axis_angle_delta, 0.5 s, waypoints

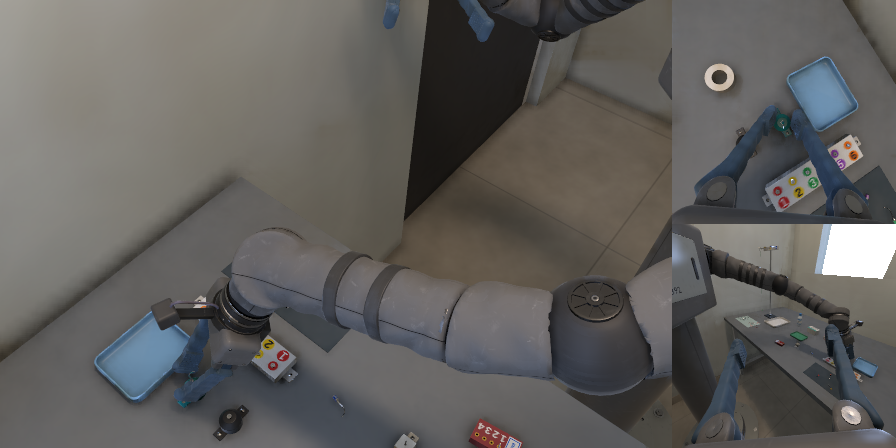R 394 -251 317, 5 100 -7, 97 -3 23, 124. L 789 85 39, 53 3 -85, 5 -100 -1, 24. Camera 653 503 831, -10 -63 -77, -99 16 -1

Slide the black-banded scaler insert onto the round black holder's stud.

right position: 0.0 0.0 0.0
left position: 0.0 -0.1 -0.1; rotation: -0.01 -0.01 -1.00 36.5; gripper: 2.0
